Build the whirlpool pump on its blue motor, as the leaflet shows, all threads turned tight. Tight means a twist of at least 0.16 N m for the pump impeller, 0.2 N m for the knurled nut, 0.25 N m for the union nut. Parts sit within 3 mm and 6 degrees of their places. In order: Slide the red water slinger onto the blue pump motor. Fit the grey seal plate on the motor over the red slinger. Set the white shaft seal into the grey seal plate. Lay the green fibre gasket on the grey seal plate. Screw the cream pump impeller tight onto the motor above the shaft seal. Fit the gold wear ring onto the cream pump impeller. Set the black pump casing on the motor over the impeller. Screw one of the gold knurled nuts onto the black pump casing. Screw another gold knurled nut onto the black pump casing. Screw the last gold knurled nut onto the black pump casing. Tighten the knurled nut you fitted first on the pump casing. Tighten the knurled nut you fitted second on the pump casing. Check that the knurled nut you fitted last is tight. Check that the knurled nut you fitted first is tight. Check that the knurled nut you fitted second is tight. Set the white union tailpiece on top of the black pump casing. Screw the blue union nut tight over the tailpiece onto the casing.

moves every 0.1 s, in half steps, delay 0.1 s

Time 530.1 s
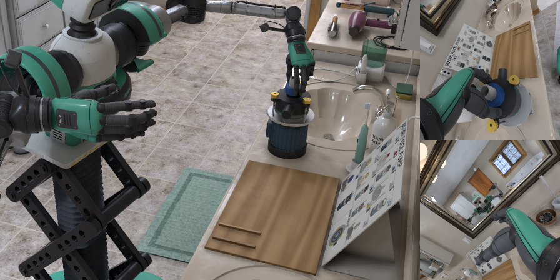C531 R472618490573504568568493427096t515488623i521606624m504606625r487607622l472604602e386694502 L579702689502600500476501597078t515500625i524407626m506407626r490460566l478461559e494653721

L500426500
L497416503497492501500
L490418507494480504500
L484434511489470506500
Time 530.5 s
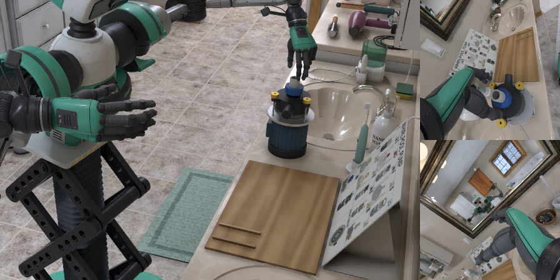C531 R472618490573504568568493427096t515488623i521606624m504606625r487607622l472604602e386694502 L579689690501600498472502596080t515501625i524406626m506406626r490460566l479461559e493652721

L482454512487466505500
L481472513487464505500
L481482513487464505500e452490520
L481486513485464504500
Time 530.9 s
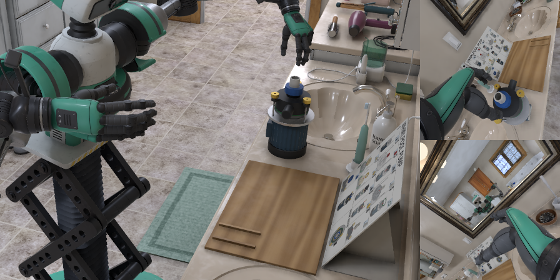C531 R472618490573504568568493427096t515488623i521606624m504606625r487607622l472604602e386694502 L575680692499599490450508586080t515501625i524406626m506406626r490460566l479461559e486649725

L479486513485464504500
L479488513486464507500
L479490513486464507500
L479492513487464505500
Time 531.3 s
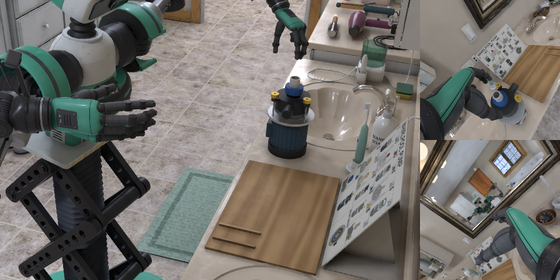C531 R472618490573504568568493427096t515488623i521606624m504606625r487607622l472604602e386694501 L570677694499598478427514567080t515501625i524406626m506406626r490460566l479461559e473646729

L479492513487464505500
L479492513487464505500
L479492513485464504500
L479492513485464504500
